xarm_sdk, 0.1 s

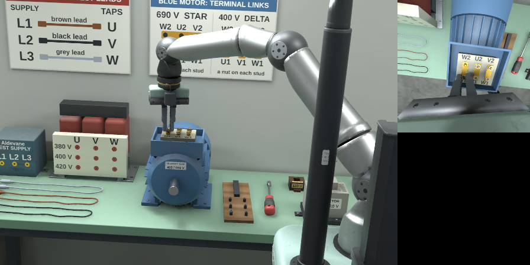R 411 518 246, 0 0 -100, 22 -98 0, 9. Camera -1182 352 800, 94 5 -34, 6 -100 4
arm.set_servo_cartesian([410.7, 518.4, 246.1, -179.9, 0.2, 12.8])
arm.set_gripper_position(71)

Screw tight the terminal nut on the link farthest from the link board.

arm.set_servo_cartesian([410.7, 518.4, 245.1, -179.9, 0.2, 10.8])
arm.set_gripper_position(0)
